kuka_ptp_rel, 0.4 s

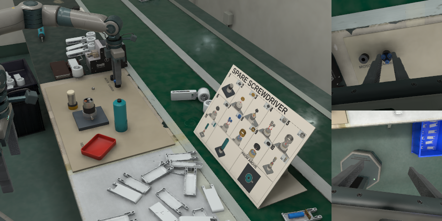R joints 100 64 -76 134 110 -103 73, 408 -308 237, 0 0 -100, 0 -100 0, 128. L joints 87 45 -93 64 90 -83 32, 727 438 42, 0 0 -100, 22 -98 0, 29. Torso joints 595. Base. Camera 651 -1083 897, 16 81 -56, 98 -19 0

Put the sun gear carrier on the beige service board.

L: PTP_REL {A1 -0.06, A2 -0.08, A3 0.04, A4 -0.12, A5 0.02, A6 -0.06, A7 -0.04}
L: GRIP(53.7)
